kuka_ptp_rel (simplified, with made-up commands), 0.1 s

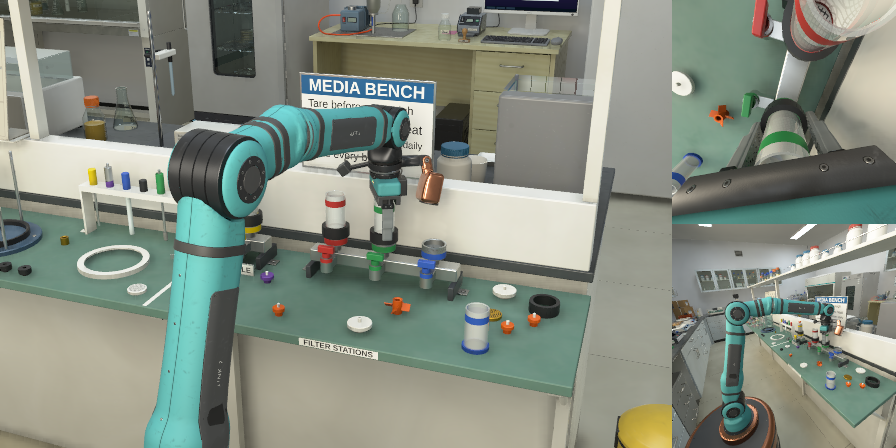R joints 10 11 91 0 78 53, 751 -127 123, 0 0 -100, 90 44 0, 59. Camera -781 -561 796, 87 31 -38, 33 -94 -1

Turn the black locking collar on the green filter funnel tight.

PTP_REL {A1 0.02, A2 0.00, A3 0.01, A4 0.05, A5 0.01, A6 11.55}
GRIP(22.7)
